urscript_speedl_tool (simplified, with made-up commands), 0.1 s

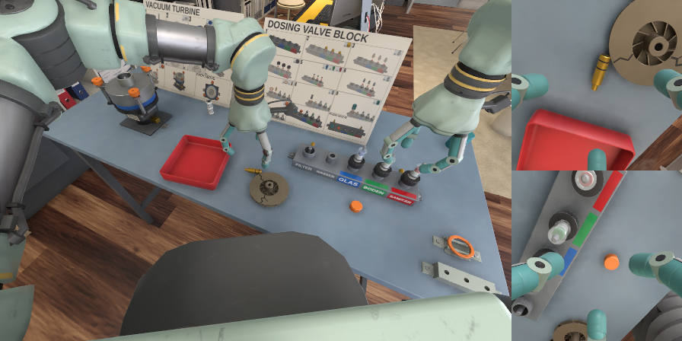R 312 322 289, 0 100 0, -40 0 -92, 60, tips 0 -39 146, 33 19 146, -33 19 146. L -14 393 375, 0 100 0, 59 0 -80, 92, tips 0 59 147, 45 -26 147, -44 -25 147. Base. Head -6 52. Camera 489, 0 79 61, 100 0 0

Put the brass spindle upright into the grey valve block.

right: speedl(in_tool([0.000, 0.000, 0.000, 0.00, 0.00, 0.00]), a=5)
right: rq_move(146)
right: set_thumb([0.000, 0.000, 0.000])
right: set_index([0.000, 0.000, 0.000])
right: set_middle([0.000, 0.000, 0.000])
left: speedl(in_tool([0.002, -0.001, 0.032, -0.01, -0.01, 0.60]), a=5)
left: rq_move(125)
left: set_thumb([0.000, -0.024, -0.005])
left: set_index([-0.029, 0.017, -0.035])
left: set_middle([0.030, 0.018, -0.040])
set_base([0.000, 0.000, 0.00])
set_head([0.00, 0.00])
